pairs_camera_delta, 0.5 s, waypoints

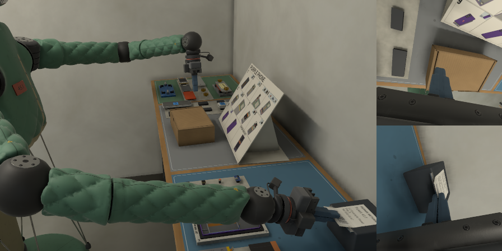R 357 224 845, 96 18 22, 25 -90 -36, 0. L 32 -167 1554, 8 97 22, 18 20 -96, 0. Base. Camera 650, -4 -91 -41

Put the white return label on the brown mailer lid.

R: position x=-16 y=-76 z=-30 rotation rx=+0.0 ry=-0.1 rz=+0.0 grip=+1 | L: position x=+0 y=-1 z=+1 | base forward=+0 left=+0 turn_left=+0.0
